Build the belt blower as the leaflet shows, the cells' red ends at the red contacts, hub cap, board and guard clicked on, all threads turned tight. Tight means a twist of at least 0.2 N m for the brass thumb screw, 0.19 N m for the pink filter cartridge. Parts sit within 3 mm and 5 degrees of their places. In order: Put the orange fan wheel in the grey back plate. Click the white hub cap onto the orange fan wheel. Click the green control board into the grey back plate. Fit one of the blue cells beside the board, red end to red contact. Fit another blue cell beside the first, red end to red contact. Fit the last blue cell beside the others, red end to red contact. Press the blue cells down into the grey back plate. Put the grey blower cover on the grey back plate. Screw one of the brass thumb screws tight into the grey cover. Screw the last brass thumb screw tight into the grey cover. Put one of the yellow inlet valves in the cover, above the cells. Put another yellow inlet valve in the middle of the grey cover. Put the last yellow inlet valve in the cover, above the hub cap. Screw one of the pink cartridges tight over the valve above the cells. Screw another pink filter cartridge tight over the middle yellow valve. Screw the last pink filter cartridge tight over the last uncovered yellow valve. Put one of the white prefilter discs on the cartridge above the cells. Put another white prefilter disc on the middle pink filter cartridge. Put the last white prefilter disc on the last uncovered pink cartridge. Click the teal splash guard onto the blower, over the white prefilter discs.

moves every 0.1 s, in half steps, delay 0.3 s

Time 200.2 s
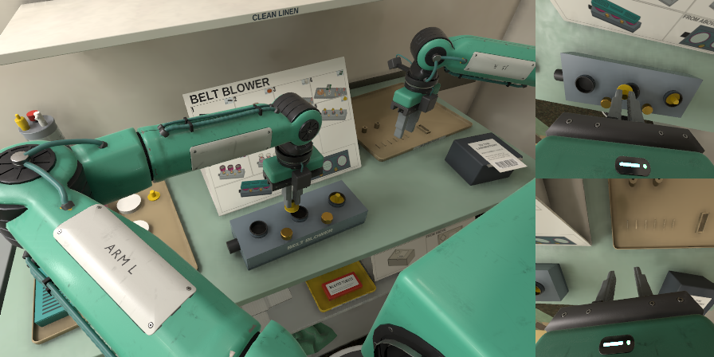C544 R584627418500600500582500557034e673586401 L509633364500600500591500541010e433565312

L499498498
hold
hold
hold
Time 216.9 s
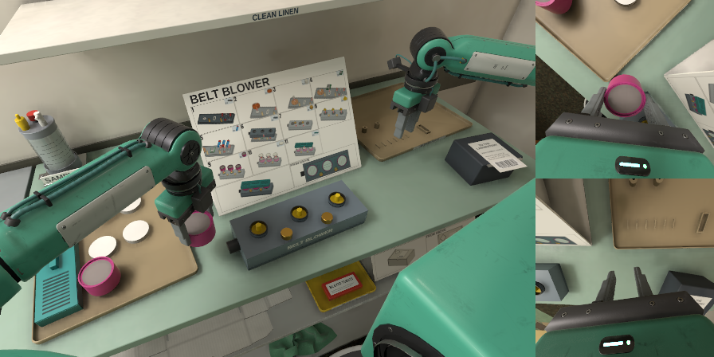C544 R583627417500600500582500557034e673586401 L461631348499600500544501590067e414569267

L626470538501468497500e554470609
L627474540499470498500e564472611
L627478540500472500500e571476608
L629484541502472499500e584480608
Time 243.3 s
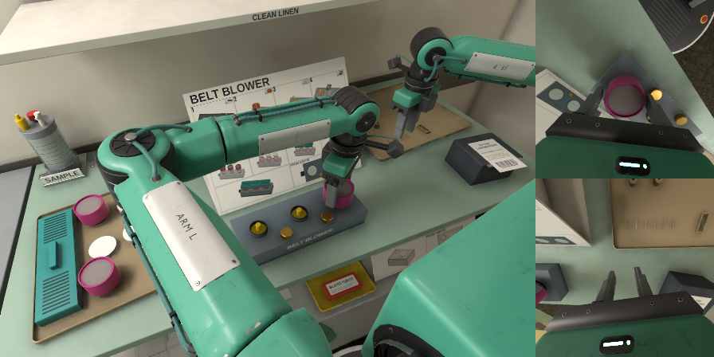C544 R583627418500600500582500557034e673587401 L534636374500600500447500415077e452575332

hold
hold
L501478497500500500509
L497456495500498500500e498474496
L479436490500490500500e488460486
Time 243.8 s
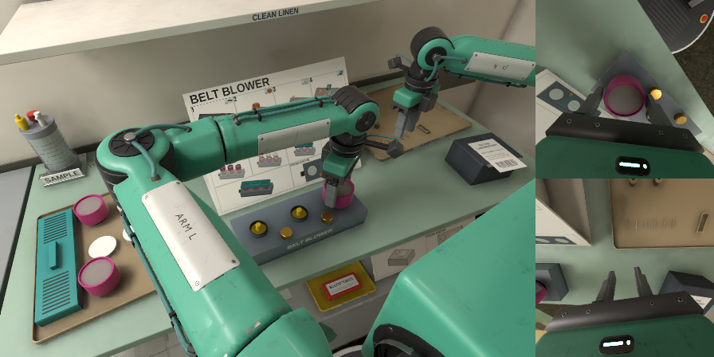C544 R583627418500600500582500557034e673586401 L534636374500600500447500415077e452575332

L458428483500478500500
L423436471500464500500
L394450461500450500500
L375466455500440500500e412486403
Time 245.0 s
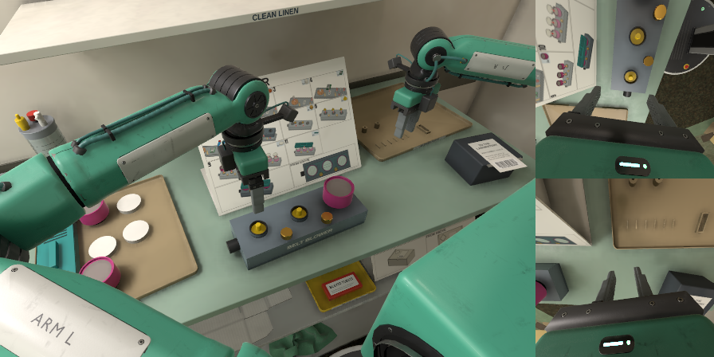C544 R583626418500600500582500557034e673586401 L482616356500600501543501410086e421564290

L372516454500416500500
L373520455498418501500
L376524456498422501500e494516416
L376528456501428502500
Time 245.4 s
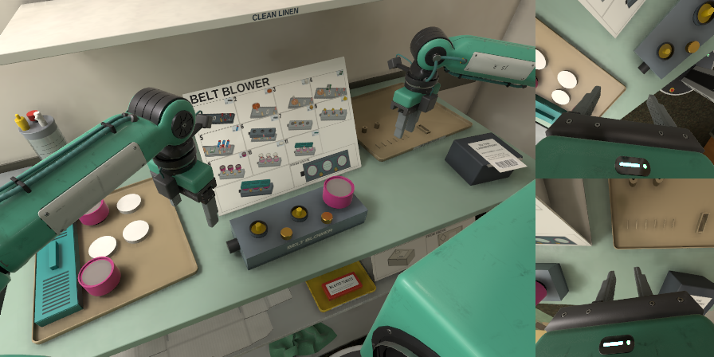C544 R583626417500600500582500557034e673587401 L455619346501600501588500452086e414568266

L379530457501434502500
L386536458500442500500
L399540463500452500500
L422544474501466502500
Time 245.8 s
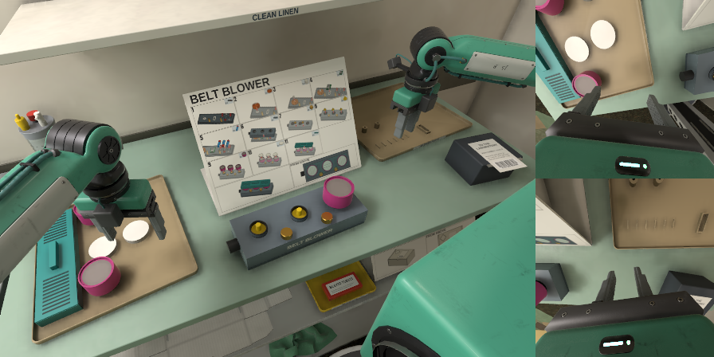C544 R583626417500600500582500557034e673587401 L429625336500600500600500507086e413572247

L448544481499476503500
L475526490e500502500
L494508496500496500500e500496500
hold
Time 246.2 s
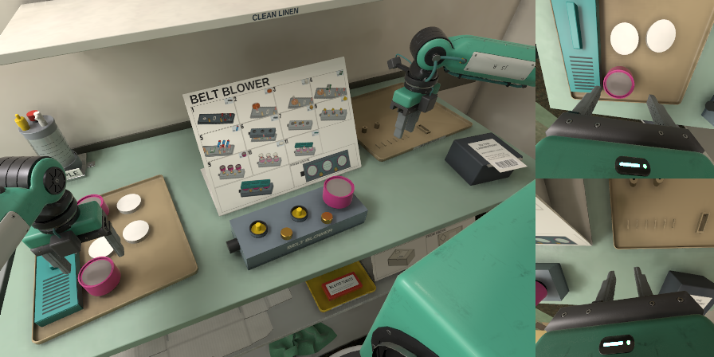C544 R583626417500600500582500557034e673587401 L409634329500600500593499538086e413577237

hold
L502498499
hold
hold
L503498501
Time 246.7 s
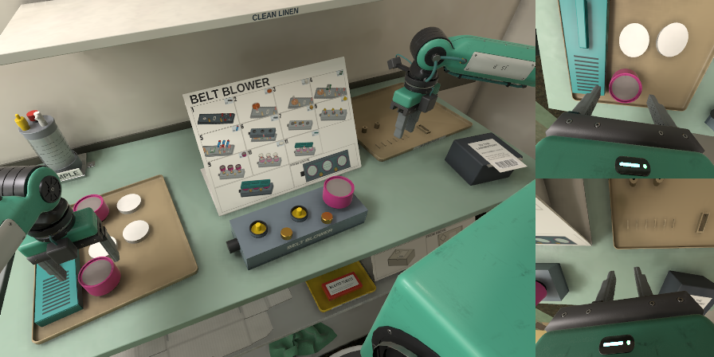C544 R583626417500600500582500557034e673587401 L407636329500600500591500541086e414577236

hold
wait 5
L502512499
L502526499
L502536499
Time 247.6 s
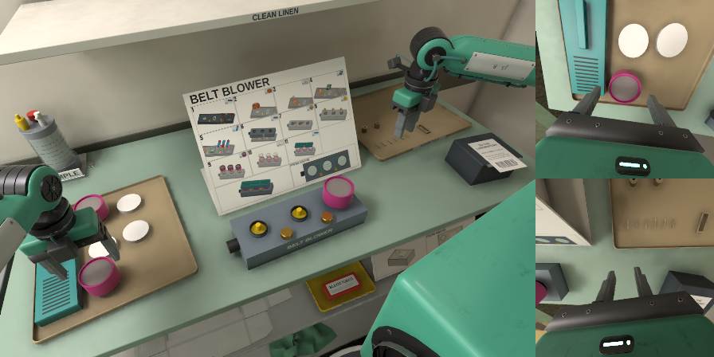C544 R583626417500600500582500557034e673587401 L407636329500600500591500541086e413577236

L500536500501500502500
L500532500
L502524499
hold
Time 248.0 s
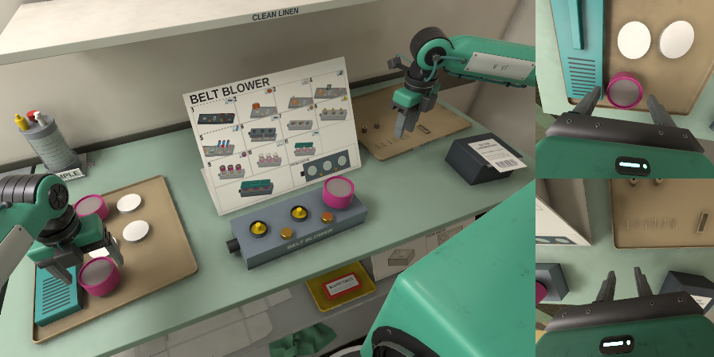C544 R583626417500600500582500557034e673587401 L407642329500600500591500541086e413578237

L501502497
hold
hold
L502498499500500500477
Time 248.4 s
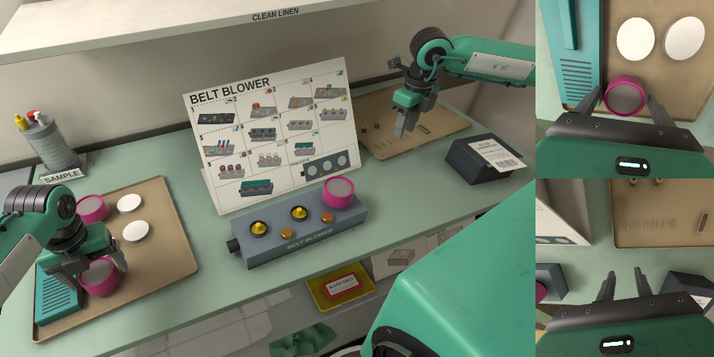C544 R583626417500600500582500557034e673587401 L407647329500600500591500541086e413580237

hold
hold
hold
L504496500
L514480502500498500495
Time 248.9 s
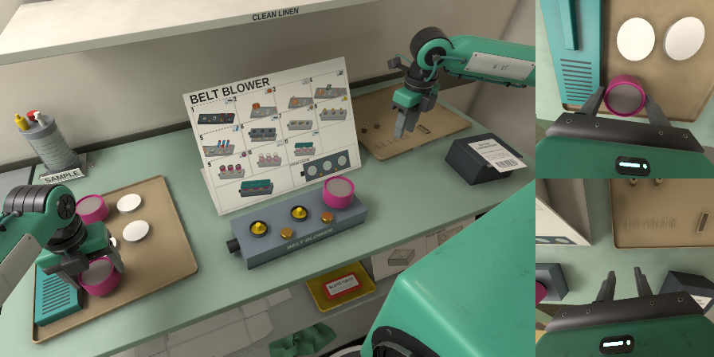C544 R583626417500600500582500557034e673587401 L407647329500600500591500541067e413580237

L530464507500494500500
L560456517500486500500
L587456526500478500500e496484533
L605454533500470500500e496478546
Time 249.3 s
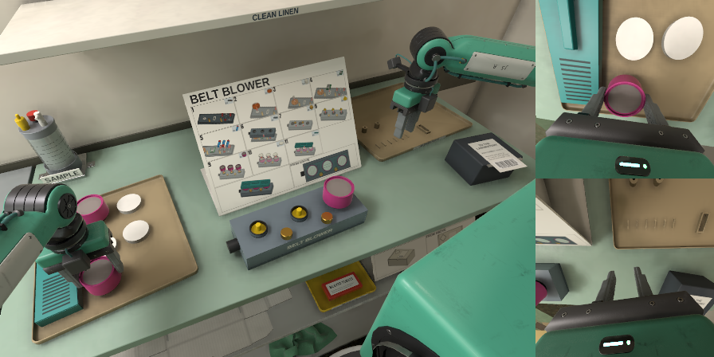C544 R583626417500600500582500557034e673587401 L408646329500600500591500541067e413579237

L616456536500462500500e497476562
L622458536500454500500e499478570
L622458536499450498500e501480580
L621460538501448497500e506476584
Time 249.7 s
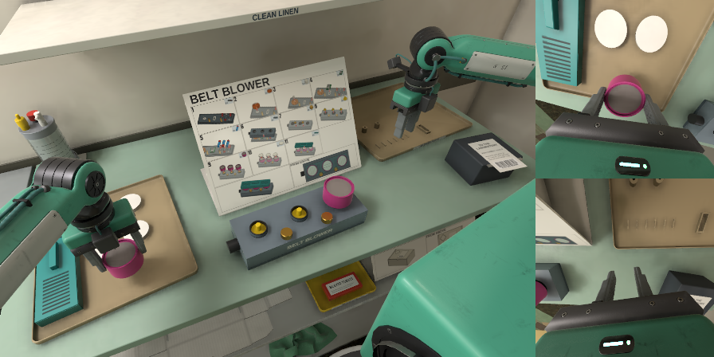C544 R583626417500600500582500557034e673586401 L424637335499600500584500554067e413576243

L621464538502448499500
L626468538500446500500
L623470537500446500500
L626474538502444499500e532468609
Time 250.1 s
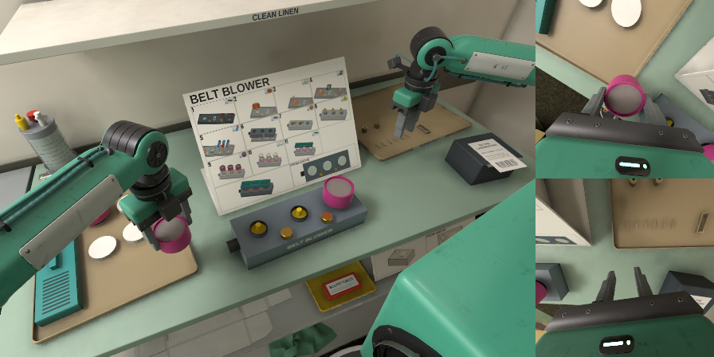C544 R583626417500600500582500557034e673587401 L449628343500600500560500580067e413571258

L626478538502446499500e542464613
L628486537502450499500
L626494538502454499500
L613510536502462499500
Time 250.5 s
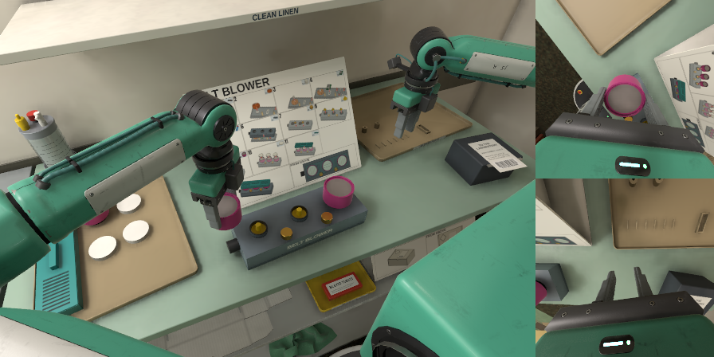C544 R583626418500600500582500557034e673587401 L476622352499600500525500597067e418565280

L597526530501468497500
L568544520501476497500
L537550511502484499500e523520538
L512534501e513512518
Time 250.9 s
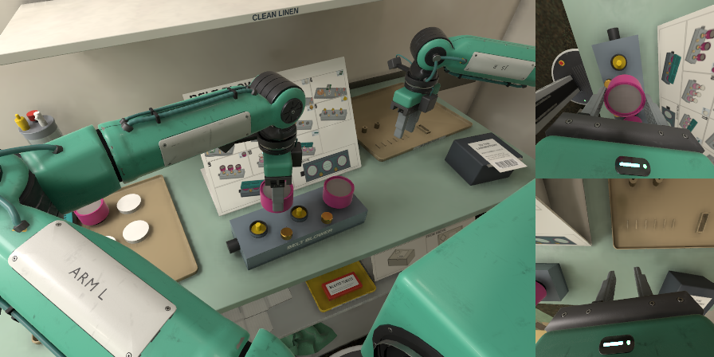C544 R584627418500600500582500557034e673586401 L501621361499600500493500600067e429560304

L503512496500498500500
hold
hold
hold
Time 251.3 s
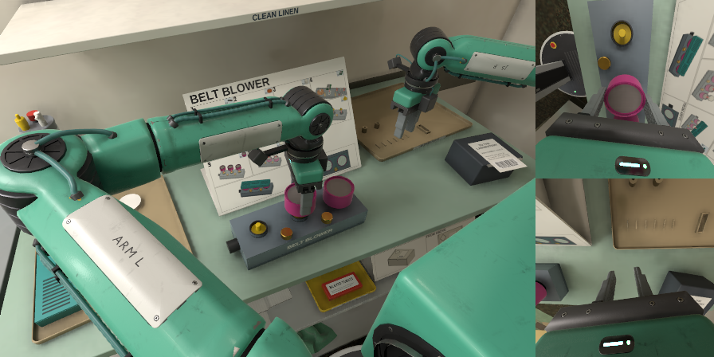C544 R583627418500600500582500557034e673586401 L511630364500600500480500598067e435563313

hold
L496498497
L496498496
hold
hold
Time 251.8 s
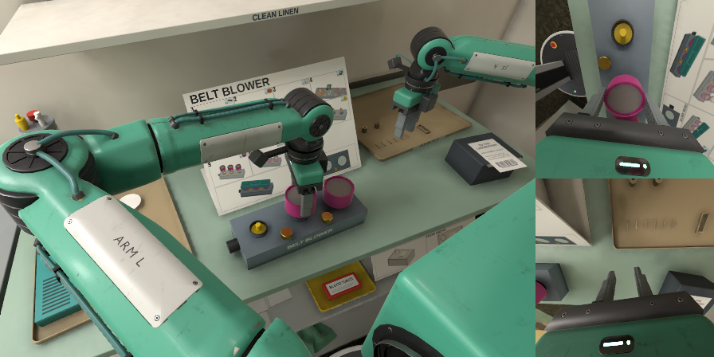C544 R583627418500600500582500557034e673586401 L512631364500600500480500598067e435563314

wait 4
L499500498
L501504497
L501508497
L501510497
L499510498502500499500
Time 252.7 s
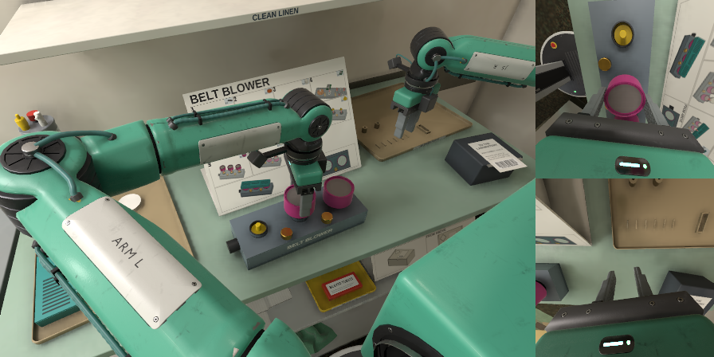C544 R583627418500600500582500557034e673586401 L511631364500600500480500598067e435563313

L499508498
L499506498
hold
hold
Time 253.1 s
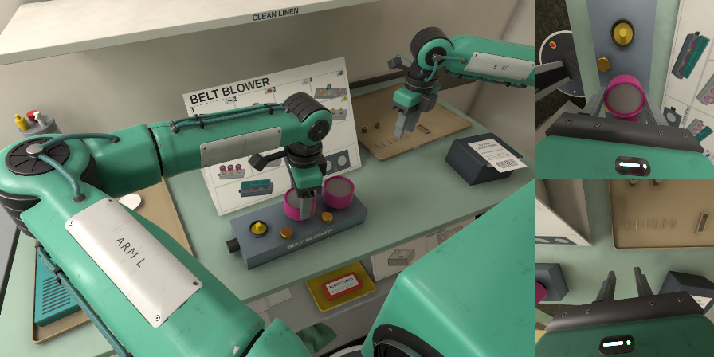C544 R583627418500600500582500557034e673586401 L511633364500600500480500598067e435565314

hold
L501500497500548500500
L501500497500598500500e498510501
L500500496500622500500
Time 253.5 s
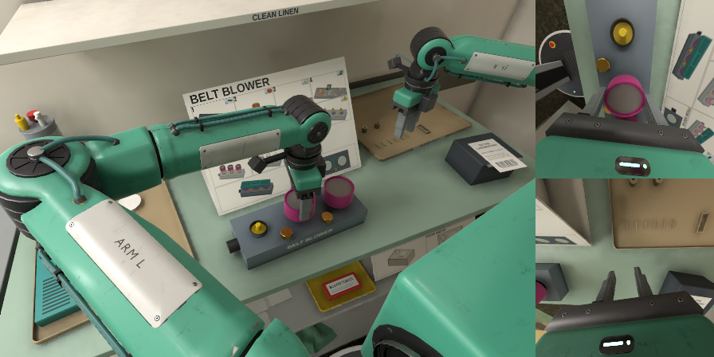C544 R583627418500600500582500557034e673586401 L511634364500600500480500598067e435565314

L500502496500622500500
L500502496500622500500e497508499
L500502496500624500500
L500502496500622500500
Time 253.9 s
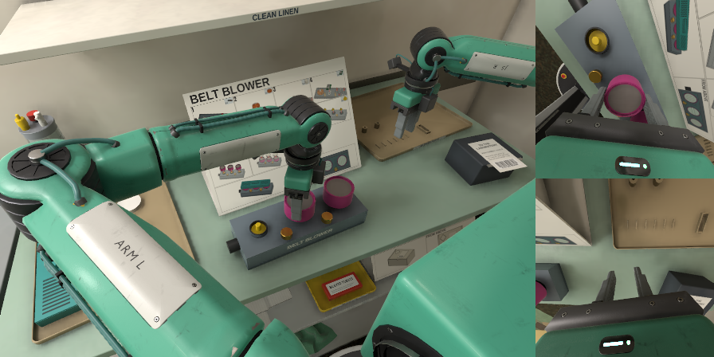C544 R583627418500600500582500557034e673587401 L511634364500600500524500597067e434567314

L500502496500620500500
L500502496500622500500e501508502
L498502496500622500500
L498502496500622500500
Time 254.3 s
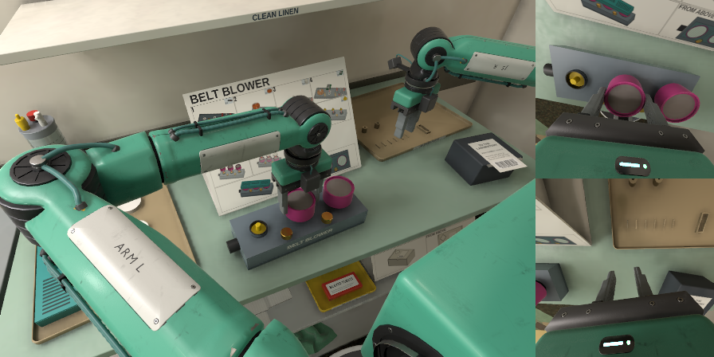C544 R584627418500600500582500557034e673587401 L511634364500600500595500532067e434569313

L499502498499622503500e503512505
L499502498499622503500
L499502498500622500500e501506502
L499502498500622500500
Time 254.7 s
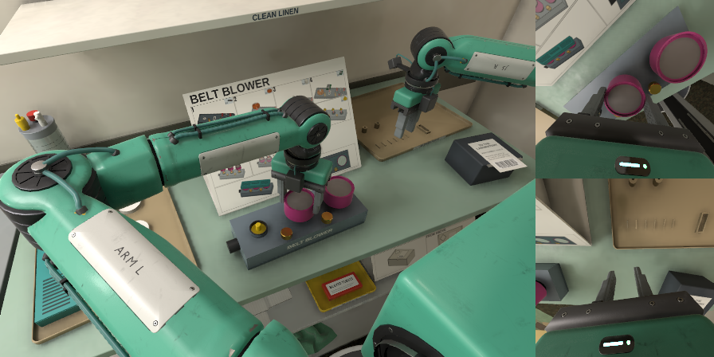C544 R584627418500600500582500557034e673587401 L511634364500600500585500447067e434571313

L499502498500622500500
L499502498500622500500e501508502
L501502497500622500500
L501502497500620500500
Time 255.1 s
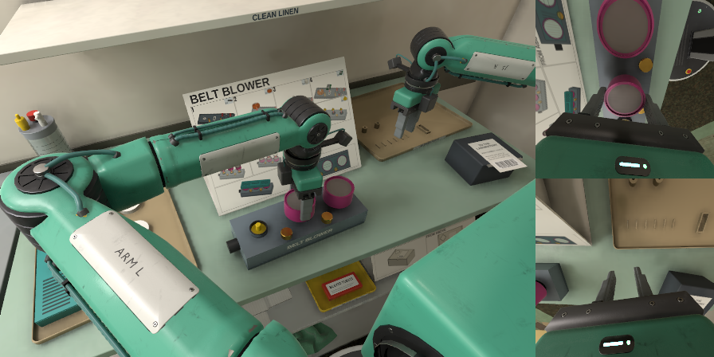C544 R583627418500600500582500557034e673586401 L511634364500600500514500401067e434572314

L501502497500622500500e501508502
L501502497500622500500
L501502497500622500500
L501502497501622502500e501504502
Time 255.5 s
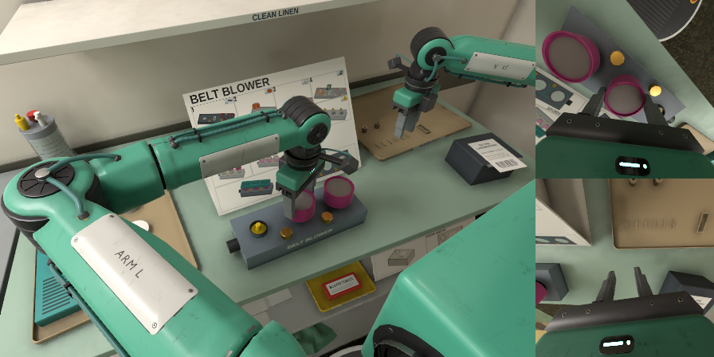C544 R583627418500600500582500557034e673586401 L511634364500600500432500427067e434574314

L501502497501622502500
L501502497501622502500
L501502497501612502500e501506502
L501502497501574502500
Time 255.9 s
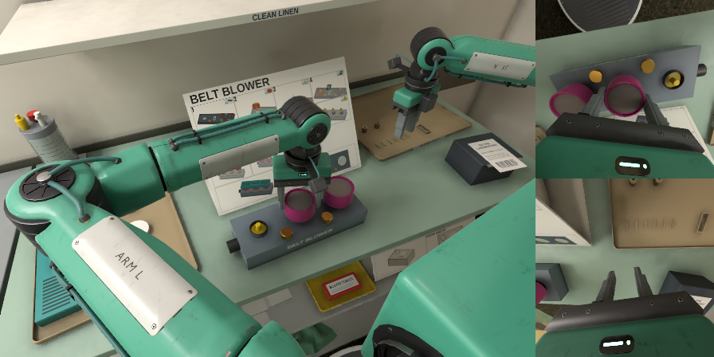C544 R583627418500600500582500557034e673586401 L511634364500600500400500506067e433574314

hold
L501500497501504502500
hold
L499498498500500500500
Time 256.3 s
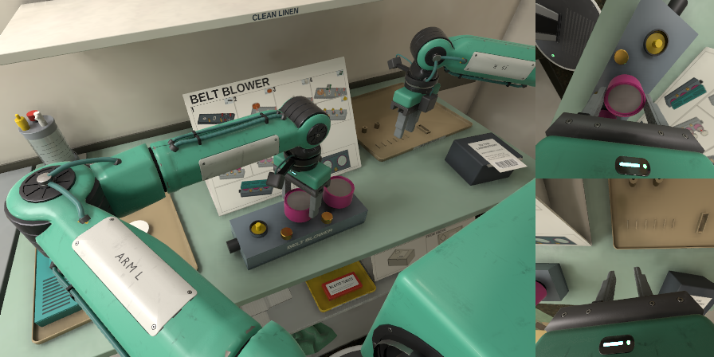C544 R583627418500600500582500557034e673586401 L511634364501600500431500572067e433575314

hold
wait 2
L501500497501454502510
L501500497501408502500
L501500497500388500500e500494500
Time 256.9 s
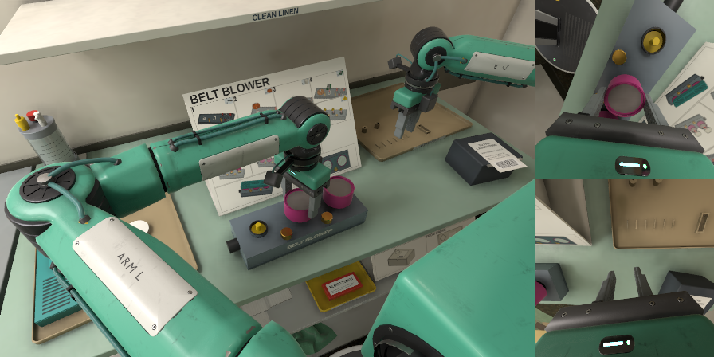C544 R584627418500600500582500557034e673586401 L511634364501600500433500574067e433575314

L498498496500384500500
L498498496500384500500
L499498498502384499500
L499498498502384499500
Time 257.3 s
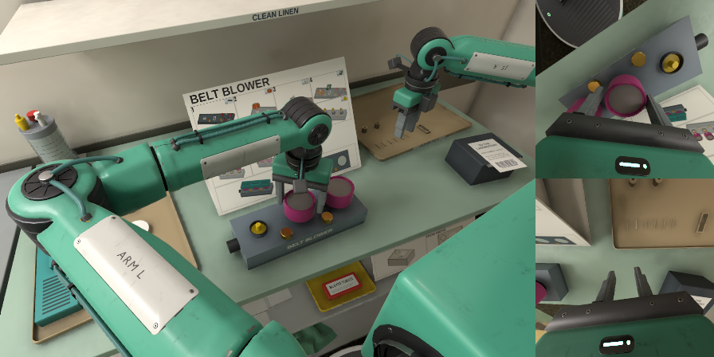C544 R584627418500600500582500557034e673587401 L511635364500600500402500520077e434575314

L498498496500386500500e500494500
L498498496500386500500
L499498498500386500500
L501500497500386500500e500492500
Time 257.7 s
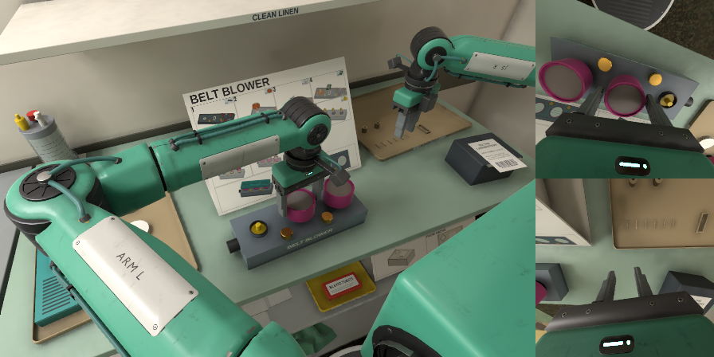C544 R583626418500600500582500557034e673587401 L511635364500600500414500449077e434575314

L501498497500384500500
L501498497500384500500
L499498498500384500500
L499498498500384500500
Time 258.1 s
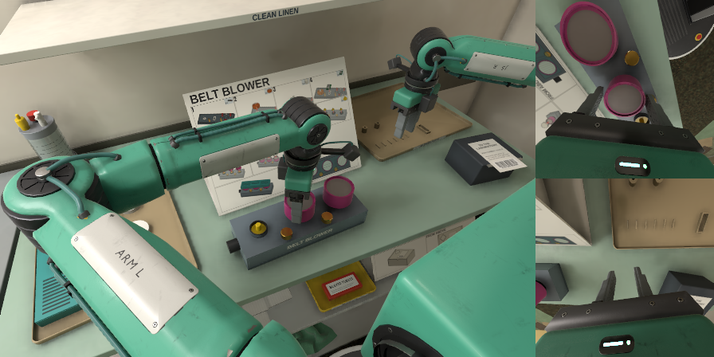C544 R583627418500600500582500557034e673587401 L511635364500600500479500402077e434573314

L498498496502384499500e499494498
L500498496502386499500
L498498496500386500500
L499500498500384500500e504494503
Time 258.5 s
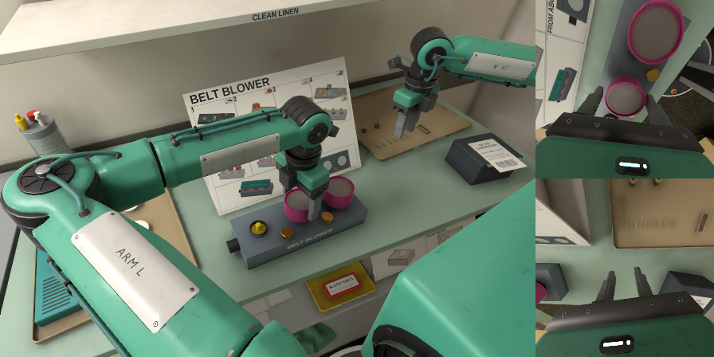C544 R583627418500600500582500557034e673587401 L511634364500600500567500426077e434572314

L499500498500384500500
L501498497500384500500
L501498497502386499500e503492501
L499498498502386499500
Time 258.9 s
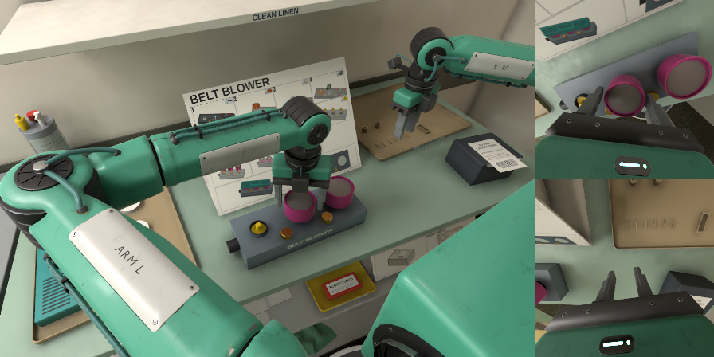C544 R583627418500600500582500557034e673586401 L511635364500600500600500499077e434571314

L498498496502386499500
L498498496500386500500
L499498498500384500500e504492503
L499498498500384500500
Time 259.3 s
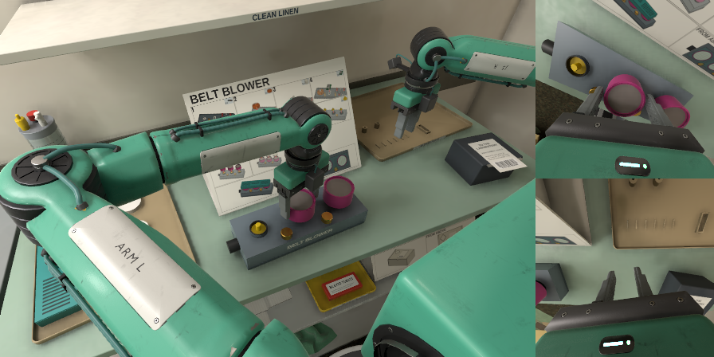C544 R584627418500600500582500557034e673586401 L511634364500600500575500566077e434569314

L501498497502394499500
L500500496502432499500
hold
L499498498500496500500
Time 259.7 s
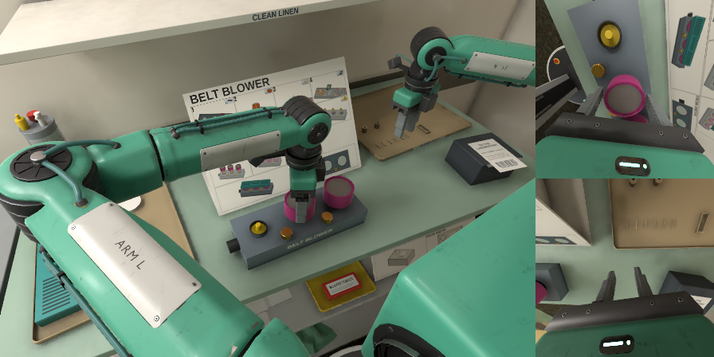C544 R583627418500600500582500557034e673586401 L511634364500600500492500600077e434567314

hold
L499498498500508500486e503494501
L499500498500546500500e500498500
L499498498500588500500
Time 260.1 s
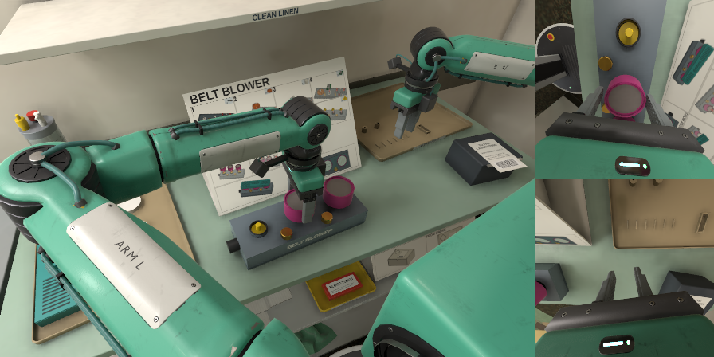C544 R583627418500600500582500557034e673586401 L511634364500600500471500596077e434567314

L501498497500612500500
L501498497500616500500e498512501
L501498497500616500496
L501498497500616500500e501506502
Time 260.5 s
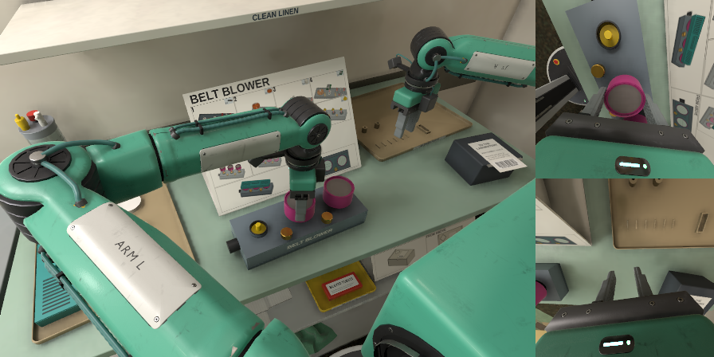C544 R583626418500600500582500557034e673586401 L511634364500600500513500599066e434567314

L500498496500616500500
L500498496498616501500
L500498496498616501500e502510504
L501498497501614502500
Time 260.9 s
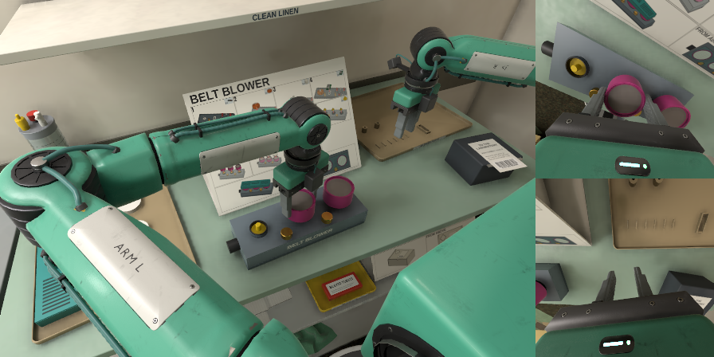C544 R583627418500600500582500557034e673586401 L511635364500600500582499557066e434569314

L499498498501616502500e501506502
L499498498501616502500
L499498498501614502500e500500500
L499498498501616502500
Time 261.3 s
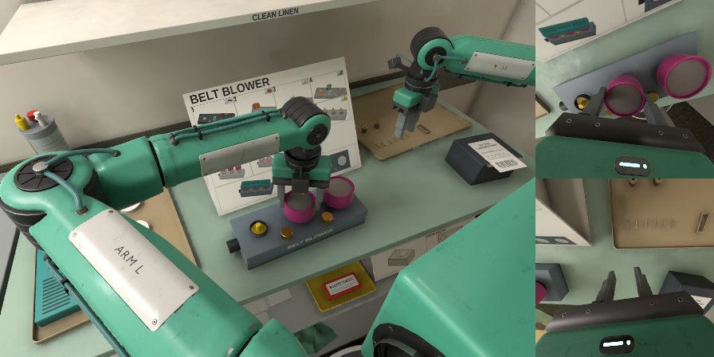C544 R583627418500600500582500557034e673586401 L511635364501600500597500477066e434571314

L499498498501616502500
L499498498501616502500
L499498498501616502500e501502502
L499498498501614502500
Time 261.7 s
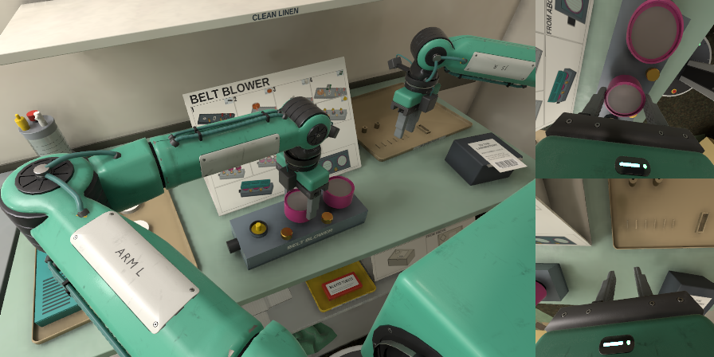C544 R584627418500600500582500557034e673587401 L511635364501600500549500413066e434572314

L499498498501614502500
L499498498500616500500e501506502
L499498498500616500500
L499498498500616500500
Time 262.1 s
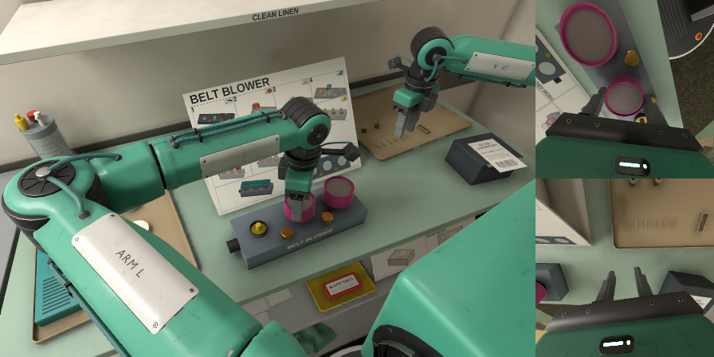C544 R583627418500600500582500557034e673587401 L511635364500600500468500405066e434573314

L500498496500614500500e500504500
L501498497500616500500
L501498497500616500500
L500498496500614500500e504502503
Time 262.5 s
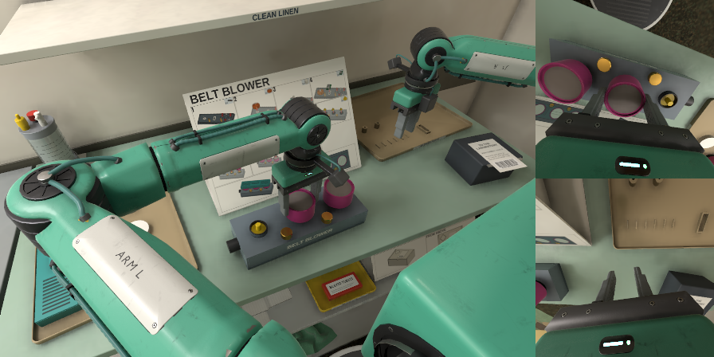C544 R583627418500600500582500557034e673586401 L511635364500600500413500451066e434575314

L500498496500616500500
L500498496501608502500
L500498496501570502500
hold
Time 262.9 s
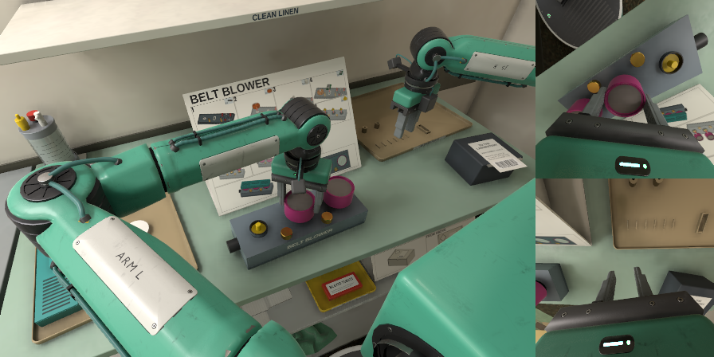C544 R583627418500600500582500557034e673586401 L511635364500600500405500531066e433575314

L499498498
hold
L499498498501492502511
L499498498500454500500e500494500
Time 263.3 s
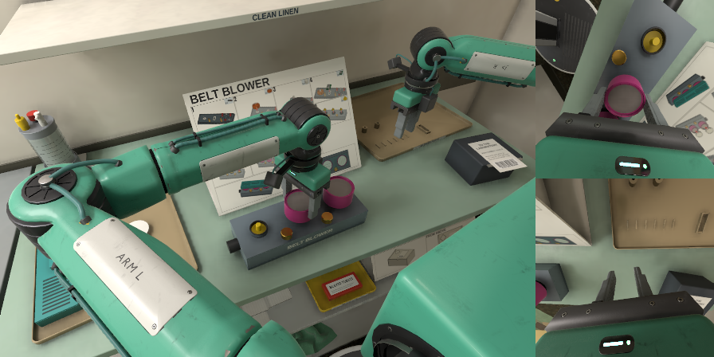C544 R583627418500600500582500557034e673586401 L511635364500600500433500574066e433576314

L499498498500412500500
L498498496501390502500
L500498496501386502500e501498502
L501498497502384499500
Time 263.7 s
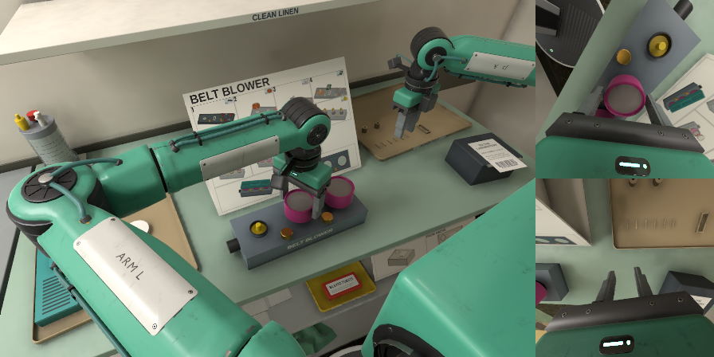C544 R584627418500600500582500557034e673586401 L511635364501600500419501558077e433576314

L499500498502384499500e499492498
L499500498500386500500
L499498498500386500500
L499498498500384500500
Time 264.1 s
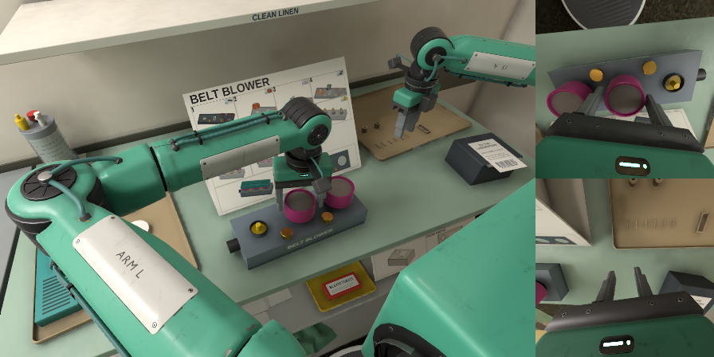C544 R583627418500600500582500557034e673586401 L511635364500600500402500479077e434575314

L498498496500384500500e500496500
L501498497500384500500
L501498497502386499500
L499500498502386499500e499496498
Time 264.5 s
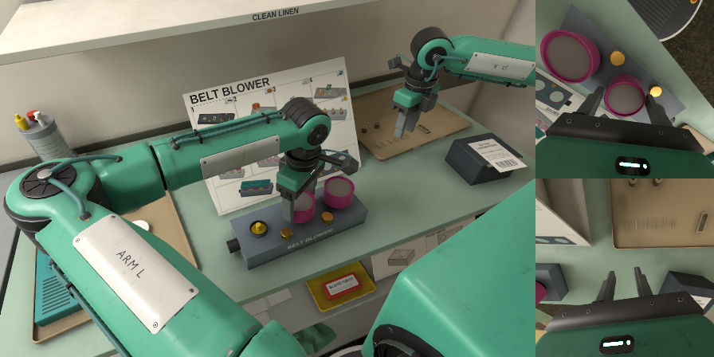C544 R584627418500600500582500557034e673586401 L511635364500600500441500419077e434574314

L498498496500386500500
L498498496500384500500
L501498497500384500500e504492503
L499498498500386500500
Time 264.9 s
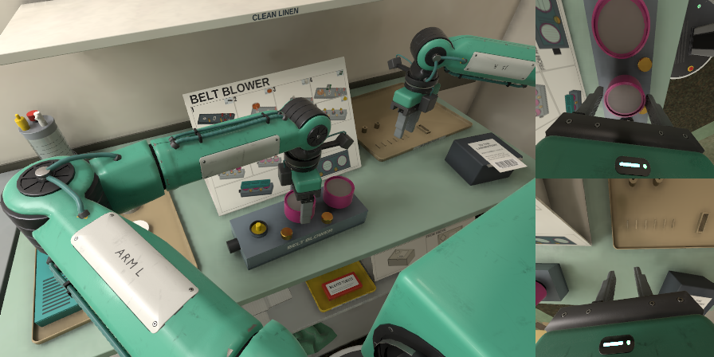C544 R583627418500600500582500557034e673586401 L511635364500600501519500402077e434573314

L499498498500386500500
L498498496502384499500
L498498496502384499500
L501498497500386500500e504490503
